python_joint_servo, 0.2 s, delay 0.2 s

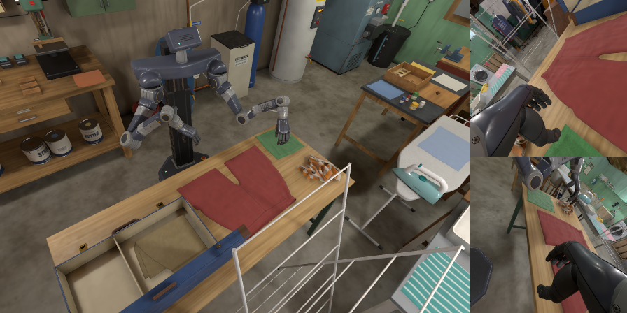R joints 53 50 -67 130 69 -93 -1, 338 -91 171, 0 0 -100, 47 88 0, 52, tips 15 14 124, 21 80 126, 4 80 125, -12 81 122, -27 83 109. L joints 29 54 7 76 25 -105 -44, 557 403 179, 0 0 -100, -93 36 0, 52, tips 15 -13 124, 21 -80 126, 4 -80 125, -12 -81 122, -27 -83 109. Torso joints 537. Base. Camera 1374 -479 1235, -56 39 -73, 49 86 9
right.servo_j([0.933, 0.878, -1.164, 2.277, 1.199, -1.627, -0.021])
right.gripper.move(0.052)
right.move_thumb(0.015, 0.014, 0.124)
right.move_index(0.021, 0.080, 0.126)
right.move_middle(0.004, 0.080, 0.125)
right.move_ring(-0.012, 0.081, 0.122)
right.move_little(-0.027, 0.083, 0.109)
left.servo_j([0.510, 0.935, 0.125, 1.322, 0.442, -1.834, -0.767])
left.gripper.move(0.052)
left.move_thumb(0.015, -0.013, 0.124)
left.move_index(0.021, -0.080, 0.126)
left.move_middle(0.004, -0.080, 0.125)
left.move_ring(-0.012, -0.081, 0.122)
left.move_little(-0.027, -0.083, 0.109)
torso.move(0.537)
base.move(0.000, 0.000, 0.000)

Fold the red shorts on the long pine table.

right.servo_j([0.725, 0.840, -1.280, 2.287, 1.107, -1.565, -0.018])
right.move_thumb(0.015, 0.013, 0.124)
right.move_ring(-0.012, 0.080, 0.122)
left.servo_j([0.499, 0.927, 0.109, 1.259, 0.498, -1.827, -0.881])
left.move_thumb(0.015, -0.014, 0.124)
